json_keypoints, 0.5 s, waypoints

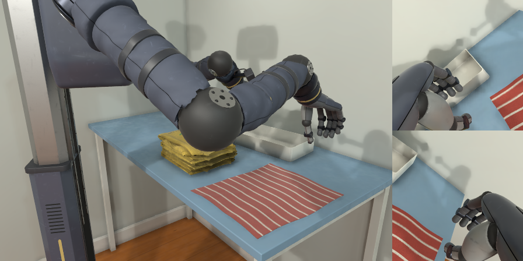R 591 -149 181, 13 6 -99, 88 46 14, 35, tips 15 22 124, 21 72 125, 4 73 125, -12 73 122, -28 75 109. L 492 59 180, 12 6 -99, -90 -42 -14, 38, tips 15 -20 124, 21 -73 125, 4 -74 125, -13 -74 121, -28 -76 109. Base. Camera 173 -854 442, 13 94 -30, 99 -15 -2
{"right": {"points": [576.1, -156.1, 299.6, 567.0, -161.5, 176.9, 615.4, -135.9, 184.7], "thumb": [15.1, 22.4, 124.2], "index": [21.2, 72.2, 125.3], "middle": [4.2, 73.3, 125.0], "ring": [-12.2, 73.1, 122.0], "little": [-27.8, 75.2, 109.2]}, "left": {"points": [477.6, 52.0, 298.8, 466.1, 47.2, 176.0, 518.2, 71.7, 183.9], "thumb": [14.9, -20.4, 124.4], "index": [20.9, -73.3, 125.2], "middle": [3.8, -73.6, 125.1], "ring": [-12.6, -74.0, 121.4], "little": [-27.9, -76.2, 109.2]}, "base": [0.0, 0.0, 0.000]}

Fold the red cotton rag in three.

{"right": {"points": [603.2, -158.3, 257.3, 591.7, -164.3, 134.8, 640.6, -138.9, 141.6], "thumb": [14.7, 21.5, 124.6], "index": [21.2, 72.1, 125.3], "middle": [4.2, 72.3, 125.0], "ring": [-12.2, 73.3, 122.0], "little": [-27.7, 75.3, 109.2]}, "left": {"points": [504.5, 43.4, 256.3, 491.5, 37.3, 133.7, 543.5, 62.1, 140.6], "thumb": [14.4, -19.9, 124.4], "index": [20.9, -73.2, 125.2], "middle": [3.7, -73.6, 125.1], "ring": [-12.6, -74.8, 121.4], "little": [-27.7, -76.9, 109.2]}}
